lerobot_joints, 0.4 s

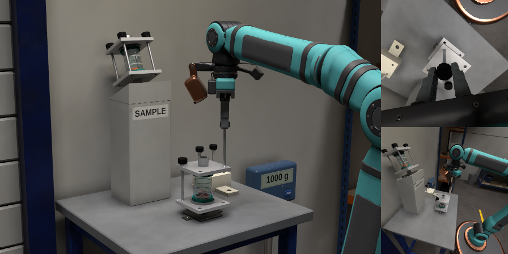R joints -18 -16 98 0 98 -54, 457 130 262, 0 0 -100, -95 30 0, 25. Camera -888 584 529, 95 -25 -19, -26 -97 1
{"j1.pos": -18.3, "j2.pos": -16.1, "j3.pos": 97.9, "j4.pos": -0.2, "j5.pos": 98.0, "j6.pos": -54.3, "grip.pos": 22}

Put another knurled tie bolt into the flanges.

{"j1.pos": -18.2, "j2.pos": -17.0, "j3.pos": 104.2, "j4.pos": -0.2, "j5.pos": 92.6, "j6.pos": -54.4, "grip.pos": 0}
